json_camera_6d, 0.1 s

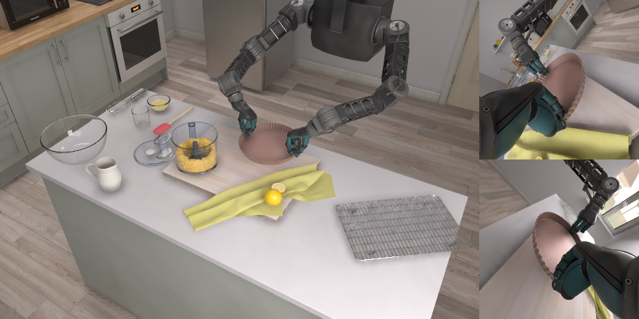R 25 -114 1837, -12 88 46, 80 36 -48, 0, tips 17 38 122, 22 54 122, 8 53 126, -10 41 59. L 217 -24 1724, -15 87 47, 80 39 -47, 0, tips 16 -39 124, 24 -53 125, 8 -53 124, -10 -42 57. Base. Camera 1180, -2 -77 -63
{"right": {"position": [0.025, -0.114, 1.837], "rotation": [0.592, -0.303, 0.746, 0.796, 0.362, -0.485], "gripper": 0.000, "thumb": [0.017, 0.038, 0.122], "index": [0.022, 0.054, 0.122], "middle": [0.008, 0.053, 0.126], "ring": [-0.010, 0.041, 0.059]}, "left": {"position": [0.217, -0.024, 1.724], "rotation": [0.588, -0.306, 0.749, 0.796, 0.386, -0.467], "gripper": 0.000, "thumb": [0.016, -0.039, 0.124], "index": [0.024, -0.053, 0.125], "middle": [0.008, -0.053, 0.124], "ring": [-0.010, -0.042, 0.057]}, "base": [0.000, 0.000, 0.000]}

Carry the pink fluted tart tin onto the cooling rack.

{"right": {"position": [0.042, -0.125, 1.815], "rotation": [0.595, -0.303, 0.745, 0.794, 0.368, -0.484], "gripper": 0.000, "thumb": [0.018, 0.058, 0.114], "index": [0.022, 0.049, 0.121], "middle": [0.004, 0.034, 0.116], "ring": [-0.010, 0.041, 0.057]}, "left": {"position": [0.238, -0.034, 1.701], "rotation": [0.588, -0.307, 0.748, 0.797, 0.380, -0.470], "gripper": 0.000, "thumb": [0.017, -0.063, 0.113], "index": [0.021, -0.041, 0.120], "middle": [0.005, -0.042, 0.119], "ring": [-0.010, -0.043, 0.056]}, "base": [0.000, 0.000, 0.000]}
